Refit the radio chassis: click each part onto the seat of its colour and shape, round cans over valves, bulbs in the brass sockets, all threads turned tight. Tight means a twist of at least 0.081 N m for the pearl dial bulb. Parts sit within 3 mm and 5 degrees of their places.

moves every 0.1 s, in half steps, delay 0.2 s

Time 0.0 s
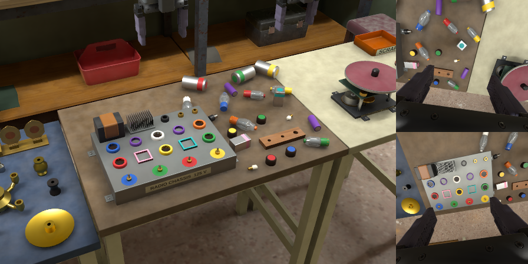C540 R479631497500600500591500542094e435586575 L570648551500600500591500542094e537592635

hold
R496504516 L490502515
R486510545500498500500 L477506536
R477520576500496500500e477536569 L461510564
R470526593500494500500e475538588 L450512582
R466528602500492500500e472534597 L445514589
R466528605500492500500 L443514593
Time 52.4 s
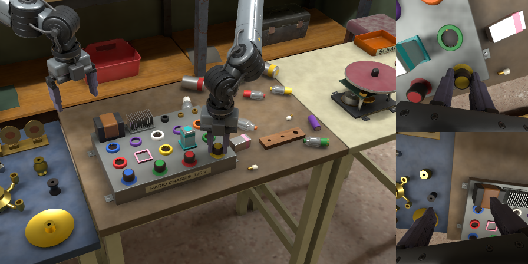C540 R421673488500600500574500568094e338595515 L515704477500600500600500490029e536606546

hold
hold
L499498498498500501513
hold
hold
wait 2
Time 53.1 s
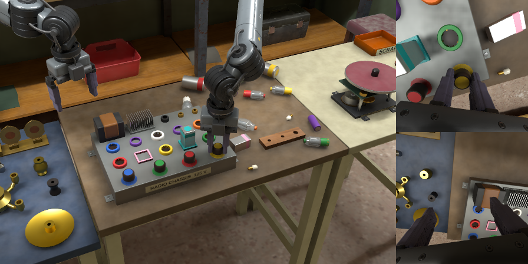C540 R421673488500600500574500568094e338595515 L515704477500600500600500490029e537606547

L500500500
L499496503500500500491
L499474503500504500500
L501452511500508500500
L502448536500520500500
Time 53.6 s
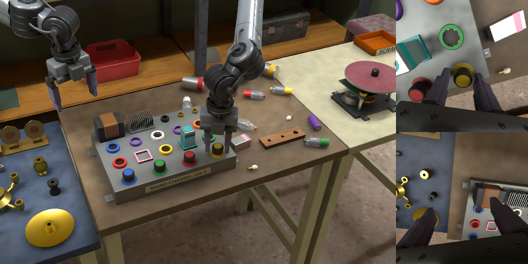C540 R421673488500600500574500568094e338595515 L515702477500600499599500489041e537605548

L503456567503532501500
L504478594503538501500
L505502607500540500500
L503520613500540500500
L502530611500538500500
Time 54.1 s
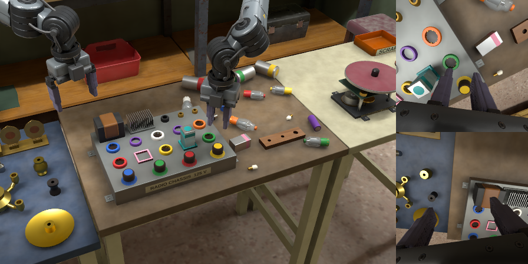C540 R421673488500600500574500568094e338595515 L516693496500600500592500461033e546599564

L501538605500536500500
L502542602500536500500
L503542588500534500500
L503538571500530500500
L500532550500526500500
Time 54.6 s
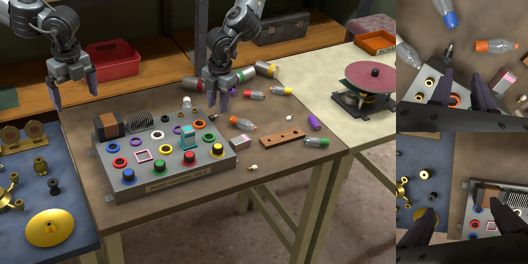C540 R421673488500600500574500568094e338595515 L516703525500600500573500431033e555589577

L500528532500520500500
L501516513500510500500
hold
L500500500
hold
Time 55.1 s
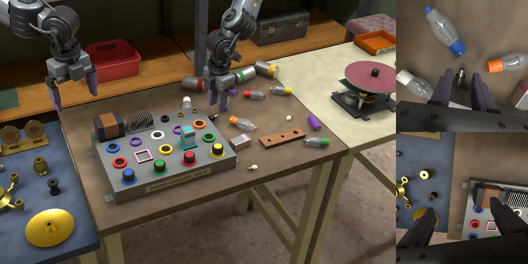C540 R421673488500600500574500568094e338595515 L517709532500600500562500421033e555588578

L498500501
L493500508500488500500
L487500514500474500500
L486500517500470500500
L489500513498474501500
L495500507500484500500
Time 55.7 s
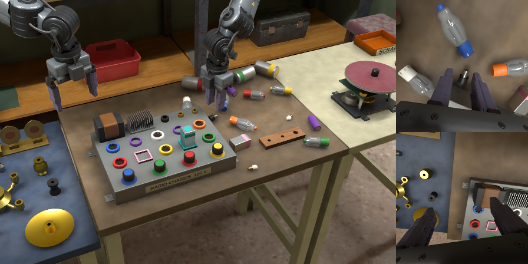C540 R421673488500600500574500568094e338595515 L514709535500600500573500432033e554588581

hold
hold
hold
L494498501500486500500
L487494501498468501500e493500508
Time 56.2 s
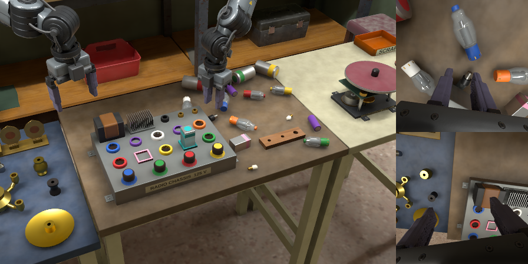C540 R421673488500600500574500568094e338595515 L514709536500600500578500437033e553588582

L483492503498452501500e489502513
L483492503500442500500
L483494503500436500500
L484494504500434500500
L483494503500434500500
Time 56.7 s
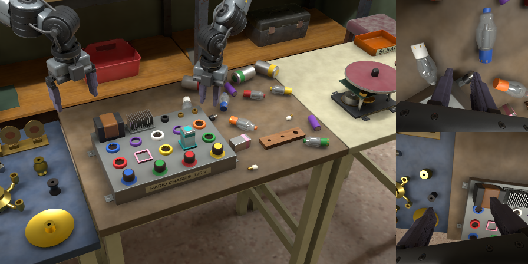C540 R421673488500600500574500568094e338595515 L509707537500600500598500480033e549589587

L485494502500436500500
L485492502500440500500
L486492503500446500500
L486494503500456500500
L489496501500468500500
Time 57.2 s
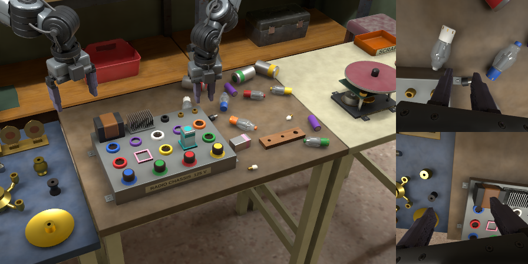C540 R421673488500600500574500568094e338595515 L505705537500600500592500538033e541590595

L493498499500484500500
hold
hold
L501500502
hold
hold
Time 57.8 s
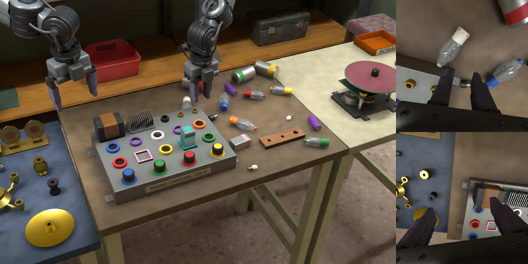C540 R421673488500600500574500568094e338595515 L503705538500600500586500552033e538591597

L511500496500514500500
L525502491500532500500
L532506487500548500500e536496471
L530510488500560500500
L528510489500568500500
L526512493500570500500
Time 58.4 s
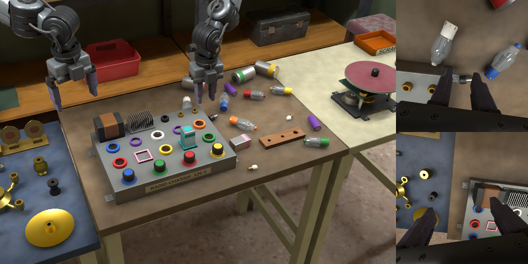C540 R421673488500600500574500568094e338595515 L509706536500600500597500525033e545590591

L521514493500570500500
L517514493500570500500
L515514494500570500500
L513516495500568500500
L511514496500560500500
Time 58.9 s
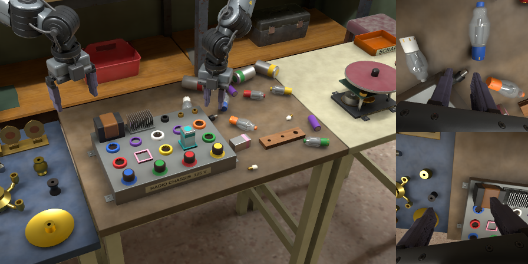C540 R421673488500600500574500568094e338595515 L515709533500600500591500459033e552589583

L508514498500548500500
L503518498500534500500
L499522498500522500500
L498524501500512500500
L500524500
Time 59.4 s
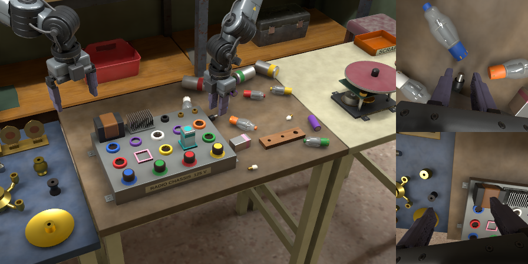C540 R421673488500600500574500568094e338595515 L517714533500600500562500422033e553590577

L500520500
L500516500500498500467
L500508500
hold
hold
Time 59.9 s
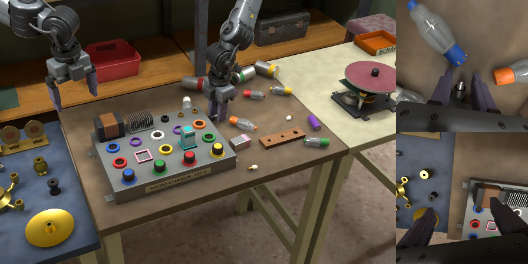C540 R421673488500600500574500568094e338595515 L517720533500600500560500420033e551593575

hold
hold
hold
hold
hold
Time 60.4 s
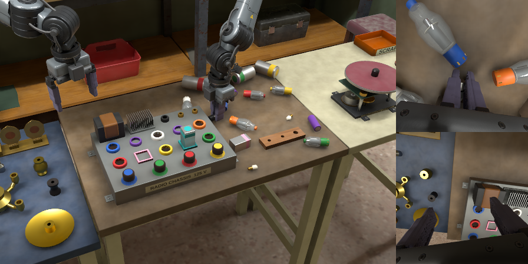C540 R421673488500600500574500568094e338595515 L517720533500600500560500420011e551593575

hold
R500488500500500500460 L498472497
R504474500500500500460 L492442490498500501500
R519468501500496500460 L484436475490494506500
R532472500500492500500 L470440459479488512500
R550480500500488500460 L461444446468484520500e521470521
R564488503500486500467 L454448438458482528500
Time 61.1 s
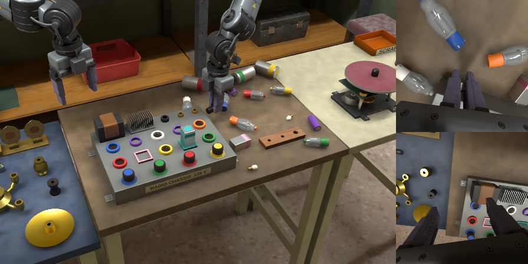C540 R425667488501600500572500570067e341596517 L513706527495600491564496423011e556587580

R570496502500486500500 L453452432451482532500
R567500502501488502500 L450456431448482534500
R567504502501488502500 L452458430447484536500
R570508502500488500500 L455458431449484540500
R569510501499488498500 L454460434450486542500
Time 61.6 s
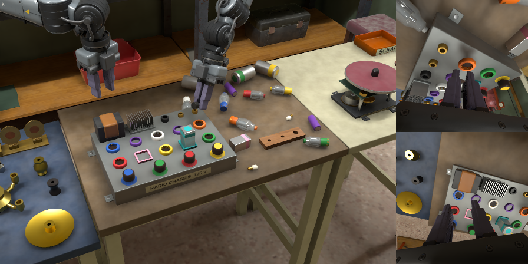C540 R444666489500600500562500578034e357607511 L500693509472581448578487439011e556584586

R566510500500488500500 L454464438450488542500
R567512502500488500500 L455464440452490541500
R569512501500488500500 L459466443453494540500
R567514497500490500500 L464470447454496537500
R564514496502490499500 L470474455458496532500
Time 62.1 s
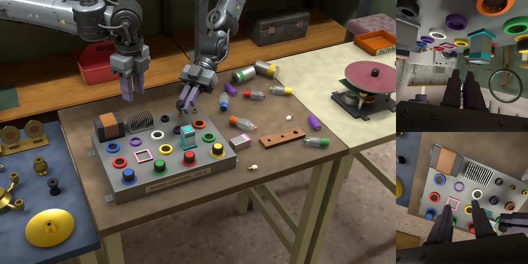C540 R463670489499600500552501585034e375612504 L488683492456534417588496452011e543595585

R558512497502490499500 L478482469467498523500
R553510496499492498500 L486488478474500515500
R544510494 L493492488486500508500
R537508489
R531506490
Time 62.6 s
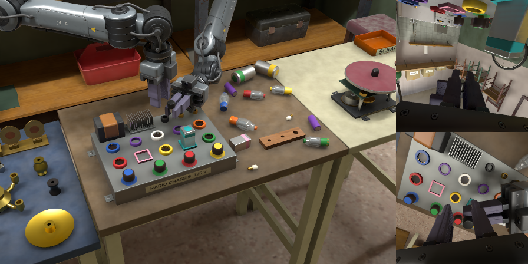C540 R478673487500600500546500589034e390614500 L482678483454500411589500454011e530604578

R522504490500500500466
R510502492
hold
hold
hold
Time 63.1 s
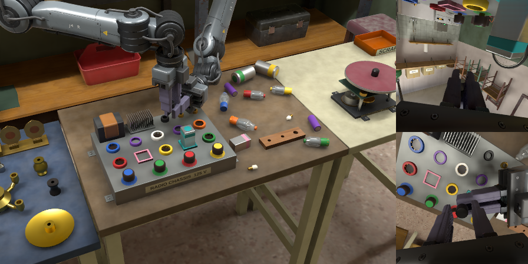C540 R483674485500600500546500589034e395614498 L482678484454500411589500454011e530604578

hold
R500500500
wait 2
B500504500
B500514499
B500528499
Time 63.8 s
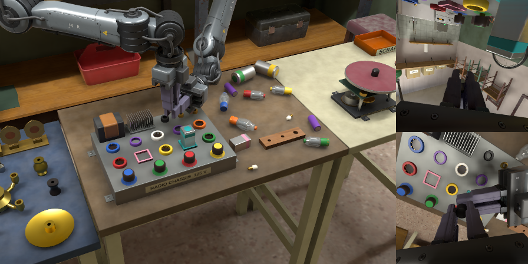C540 R483674485500600500546500589019e395614499 L482678484454500411589500454011e530604578

B501541498
B501551497
B501556497
B501557497
B501554497
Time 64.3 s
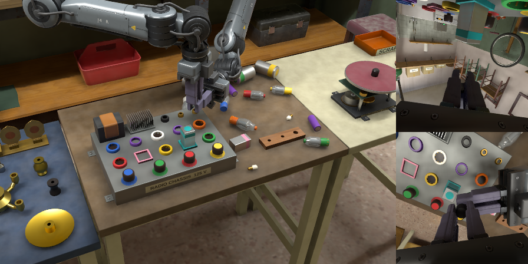C540 R505674495500600500547500589019e416614509 L504678493453500412588500453011e552604587

B500546498
B500535499
B500522499
hold
hold
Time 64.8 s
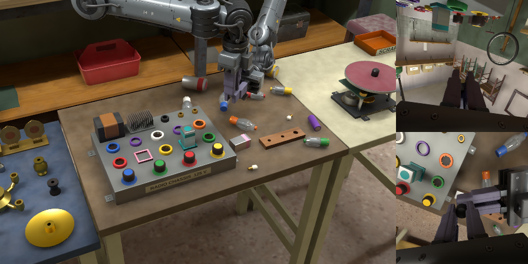C540 R526674504500600500547500588019e437614518 L525678503453500412588500453011e573604596

hold
hold
hold
hold
L500500500500500500515
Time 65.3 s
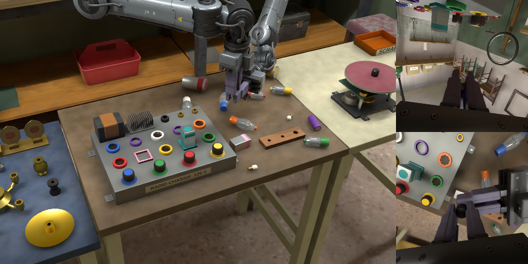C540 R525674504500600500547500588019e437614518 L524678502453500412588500453011e573604596

L500500500
hold
hold
L500500500500500500523
L505500509502500499500
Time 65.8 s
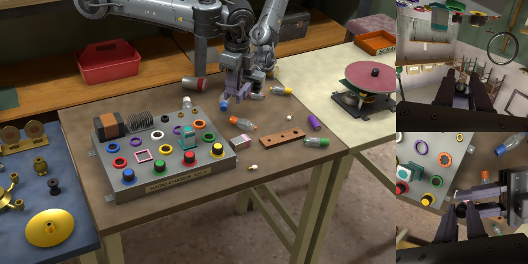C540 R525674504500600500547500588019e437614518 L524678502453500412588500453026e573604596

L514502524507500496500
R494502497500494500500 L516508528520500498500
R484504493500486500500 L513514518536498502500
R462512494500478500500 L507518505547494510500
R439522503500466500500 L505522497553490520500
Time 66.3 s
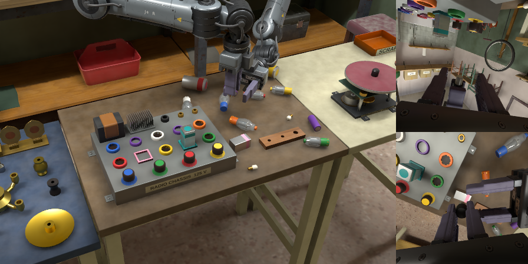C540 R523674503500600500543500590019e435614519 L527680507453514413588507454049e579600601

R421532511500458500500 L501522495555484528500
R411536517500456500500 L500522493555480528500
R408538521500456500500 L502522492554478526500
R408542521500456500500 L503522489554474526500
R411544522501458502500 L501520490552470526500e498504492
